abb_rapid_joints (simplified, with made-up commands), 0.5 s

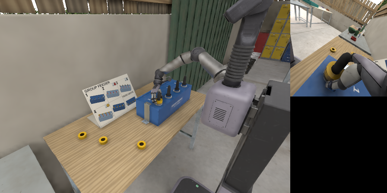R joints 119 26 26 79 2 -64 -84, 471 -99 177, -37 2 -93, 5 100 0, 59, tips 13 4 104, 20 75 106, 5 75 105, -8 34 55. Torso joints 805. Base. Camera -24 619 713, 57 -65 -50, -76 -65 0
MoveAbsJ [118.8,26.1,25.6,79.3,2.3,-63.8,-84.4], v10, fine, tool0;
g_MoveTo 58.7;
Set_thumb [12.6,3.7,104.4];
Set_index [19.5,75.0,105.7];
Set_middle [5.0,74.9,105.4];
Set_ring [-8.3,34.1,55.4];
Set_torso [805.3];
Set_base [0.0,0.0,0.0];

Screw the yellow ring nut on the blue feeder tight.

MoveAbsJ [108.8,5.9,32.0,58.6,-21.1,-98.3,-124.1], v200, fine, tool0;
g_MoveTo 58.3;
Set_thumb [12.4,4.1,104.4];
Set_index [19.6,75.1,105.8];
Set_middle [5.0,74.8,105.4];
Set_ring [-8.3,34.3,54.8];
Set_base [0.0,0.2,0.0];
